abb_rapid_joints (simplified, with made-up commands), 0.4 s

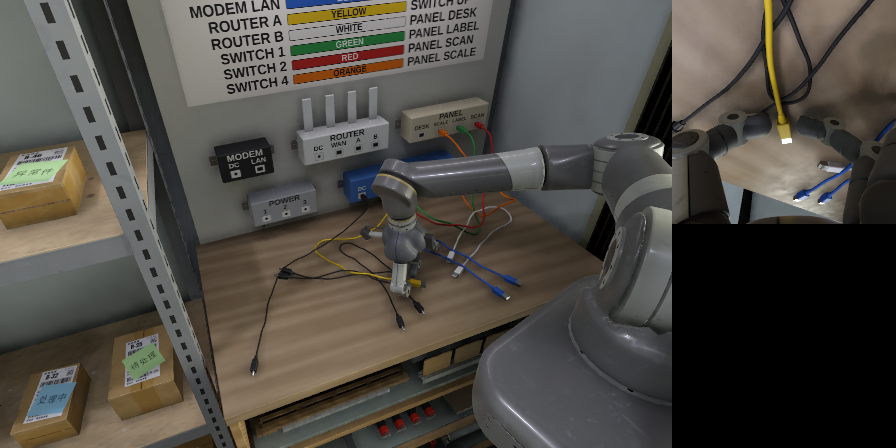R joints 65 99 77 113 -140 111 75, 510 -90 9, -9 -13 -99, 50 -86 7, 25, tips 0 -25 158, 30 125 157, 0 23 160, -30 125 157. Torso joints 880. Base. Camera 2 438 711, 68 -44 -59, -56 -82 -4
MoveAbsJ [64.9,99.1,77.2,113.4,-140.4,110.7,74.6], v10, fine, tool0;
g_MoveTo 24.8;
Set_thumb [0.0,-24.9,157.8];
Set_index [30.3,124.7,157.0];
Set_middle [0.0,23.2,160.1];
Set_ring [-30.3,124.9,156.9];
Set_torso [880.5];
Set_base [0.0,0.0,0.0];

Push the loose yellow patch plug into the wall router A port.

MoveAbsJ [64.9,99.4,76.7,113.0,-140.6,110.3,74.8], v10, fine, tool0;
g_MoveTo 21.3;
Set_thumb [0.0,-23.7,157.3];
Set_index [30.3,125.7,156.0];
Set_middle [0.0,21.6,159.9];
Set_ring [-30.3,124.8,157.1];
